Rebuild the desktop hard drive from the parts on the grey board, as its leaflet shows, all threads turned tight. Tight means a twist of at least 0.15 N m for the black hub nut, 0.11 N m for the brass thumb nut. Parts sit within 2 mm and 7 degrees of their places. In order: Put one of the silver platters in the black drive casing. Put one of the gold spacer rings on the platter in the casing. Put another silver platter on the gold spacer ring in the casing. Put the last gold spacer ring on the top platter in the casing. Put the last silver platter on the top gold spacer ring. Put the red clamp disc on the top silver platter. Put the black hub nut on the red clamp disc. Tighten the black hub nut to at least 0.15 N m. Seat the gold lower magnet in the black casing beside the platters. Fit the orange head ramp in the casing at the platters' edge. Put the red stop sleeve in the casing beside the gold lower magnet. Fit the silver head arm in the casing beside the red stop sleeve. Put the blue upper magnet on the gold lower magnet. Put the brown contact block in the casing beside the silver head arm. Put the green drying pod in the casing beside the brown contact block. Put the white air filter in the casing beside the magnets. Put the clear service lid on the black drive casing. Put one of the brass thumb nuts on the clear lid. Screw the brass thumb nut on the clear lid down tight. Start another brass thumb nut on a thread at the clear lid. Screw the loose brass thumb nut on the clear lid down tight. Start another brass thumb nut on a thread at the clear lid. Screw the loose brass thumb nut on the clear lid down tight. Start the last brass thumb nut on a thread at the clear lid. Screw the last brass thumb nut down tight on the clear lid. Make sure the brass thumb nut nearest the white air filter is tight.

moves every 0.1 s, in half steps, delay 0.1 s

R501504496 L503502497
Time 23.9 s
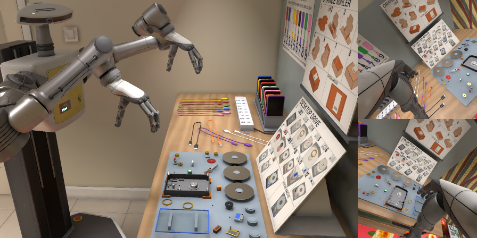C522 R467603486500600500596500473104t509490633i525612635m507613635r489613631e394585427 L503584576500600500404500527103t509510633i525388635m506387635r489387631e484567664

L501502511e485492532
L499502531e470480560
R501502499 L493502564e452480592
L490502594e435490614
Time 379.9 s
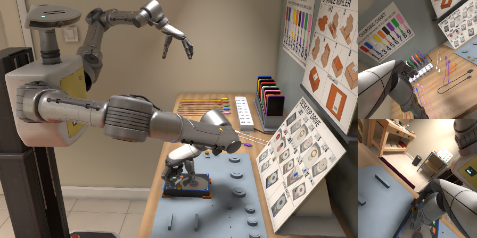C522 R498655480496600501401496484012t516531622i518571624m507547579r489544571e472577430 L497584638500600500400500509103t509510633i525388635m506387635r489387631e399547688

R500500497497382500500e524438559
R502500496497382500500
R502500496499382498500e505438534
R502502496499382498500
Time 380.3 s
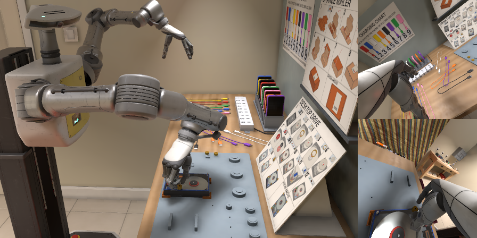C522 R497655479497600498446497416012t516531622i518571624m506547580r489544571e476567438 L497584638500600500400500509103t509510633i525388635m506387635r489387631e399547688

R502502496499382498500
R502502496499382498500
R504502495499382498500
R504502495502382499500
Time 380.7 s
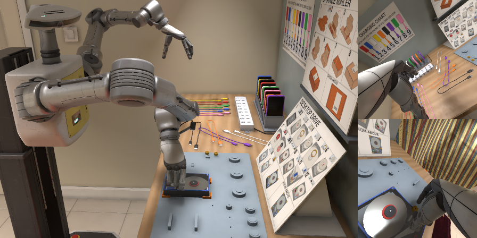C522 R497655479500600497526497404012t516531622i518571624m506547580r489544571e473558437 L497584638500600500400500509103t509510633i525388635m506387635r489387631e399547688

R502500496502382499500
R502500496502382499500
R503500498502382499500
R505502496502382499500e415470434
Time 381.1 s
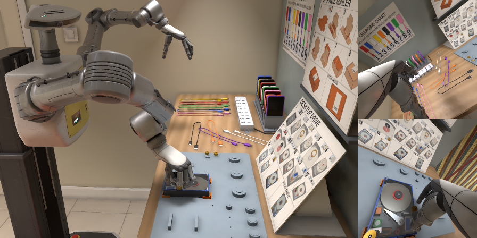C522 R498655479502600498584497445012t516531622i518571624m506547580r489544571e460552424 L497584638500600500400500509103t509510633i525388635m506387635r489387631e399547688

R503504498503382498500
R503506498504384499500
R503504498504420499500
R505498496504464499500i500499500
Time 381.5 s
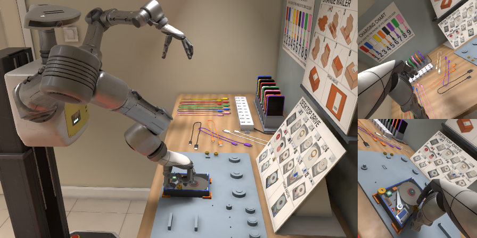C522 R498656479503600500594497535012t516531622i518571624m506547580r489544571e446546413 L496584638500600500400500509103t509510633i525388635m506387635r489387631e399546688

hold
R502502496
Rt500501500i500499500
Rt500504500i500496500e498502497
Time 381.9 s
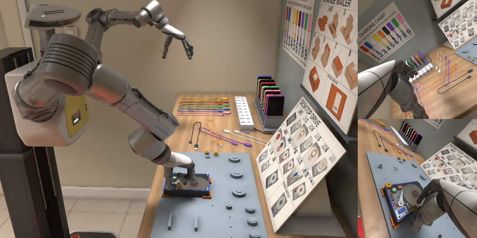C522 R498655479503600502587496549011t516531622i518571624m506547580r489544571e445543415 L497584639500600500400500509103t509510633i525388635m506387635r489387631e399546688

Ri500495500
Rt501504500i501495500
Rt501504500i501495500
Rt501504500i501495500
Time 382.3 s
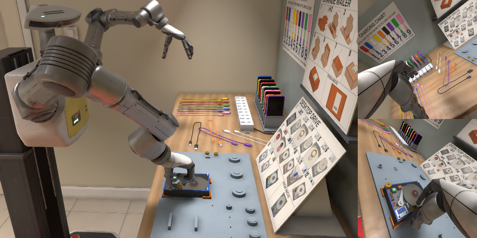C522 R498655479503600502587496549006t517535622i518567624m506547580r489544571e445543414 L497584638500600500400500509103t509510633i525388635m506387635r489387631e399547688

R502504496t501504500i500495500
Rt501504500i500494499
Rt500501500i500498499
Rt500504498i501494497m500500499r500500499
R503506498500502500500t500505498m500500497r500500497
